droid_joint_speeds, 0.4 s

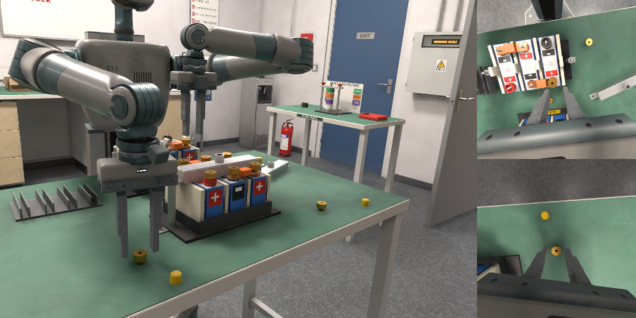R joints 95 8 -111 39 -71 81 -151, 812 -139 35, 0 0 -100, 0 -100 0, 44. L joints 101 33 -83 130 -74 94 -70, 431 110 166, 0 -1 -100, -22 98 -1, 34. Torso joints 649. Base. Camera 1440 -287 378, -85 46 -26, 47 88 5

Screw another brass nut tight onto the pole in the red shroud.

[-0.02, -0.01, 0.00, -0.03, 0.00, 0.00, -0.02, 0.93, 0.07, 0.26, -0.13, -0.45, -0.06, 0.09, 0.49, 0.65, 0.000, 0.000, 0.000, 0.000]
